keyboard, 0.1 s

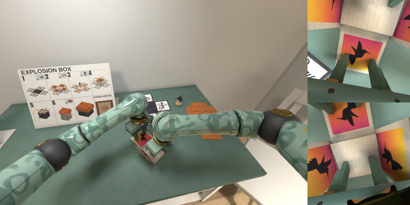R 14 508 262, -12 98 13, 71 0 71, 40. L -66 512 340, 0 100 0, -70 0 -71, 40. Base. Camera 1326, 0 66 75, 100 0 0

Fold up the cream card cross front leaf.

R> a1 r7 w1 k1 l1
